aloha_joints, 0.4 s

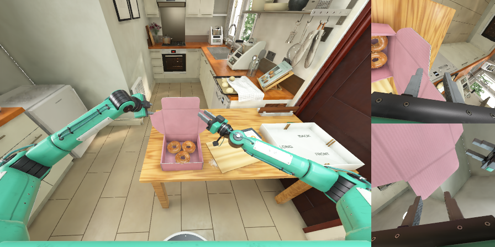R joints 46 47 -64 110 -56 -15 -51, 660 -94 346, 73 67 14, -68 70 23, 42. L joints 59 45 -53 108 47 -68 -32, 706 195 345, 70 -26 -67, 71 18 68, 40. Torso joints 731. Base. Head 0 42. Camera 139 0 749, 74 0 -67, 0 -100 0
[1.036, 0.778, -0.930, 1.879, 0.819, -1.187, -0.558, 0.36, 0.805, 0.818, -1.121, 1.919, -0.981, -0.262, -0.896, 0.38, 0.731, 0.000, 0.000, 0.000, -0.001, 0.733]

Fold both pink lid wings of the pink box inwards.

[1.242, 0.605, -0.972, 1.414, 1.285, -1.553, -0.848, 0.36, 1.122, 0.870, -1.396, 1.984, -0.228, -0.566, -0.952, 0.38, 0.731, 0.000, 0.000, 0.000, -0.002, 0.734]
